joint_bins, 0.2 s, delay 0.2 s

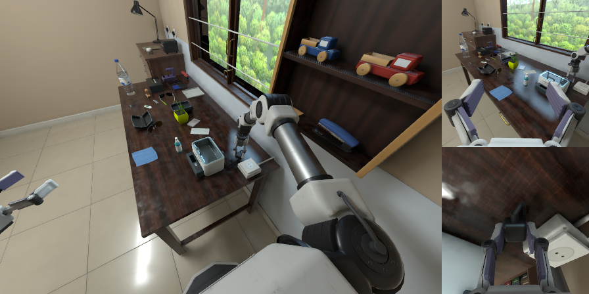R joints 101 22 60 1 -49 28, 611 -428 41, -11 14 -98, -77 -64 0, 35. L joints 159 61 132 105 -31 -8, 536 275 407, 75 -65 -7, -66 -75 -2, 96. Torso joints 678. Camera 126 -38 741, 61 -33 -72, -47 -88 0

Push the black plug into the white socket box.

133 128 133 126 128 130 0 128 129 128 128 129 128 255 128
